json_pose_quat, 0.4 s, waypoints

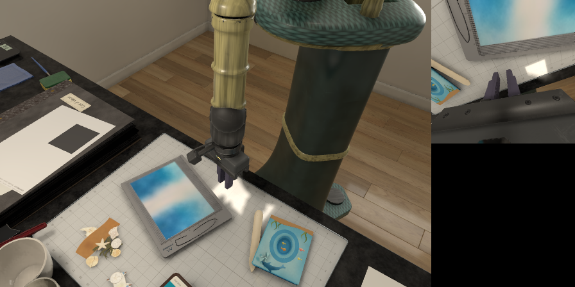R 320 369 950, 0 0 -100, 55 -84 0, 16. Camera 414 884 1619, -9 -70 -71, -99 13 1
{"arm": {"position": [0.320, 0.369, 0.950], "rotation": [0.002, -0.958, -0.286, 0.000], "gripper": 0.016}}

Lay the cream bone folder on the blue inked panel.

{"arm": {"position": [0.274, 0.424, 0.957], "rotation": [0.002, -0.877, -0.480, 0.000], "gripper": 0.029}}
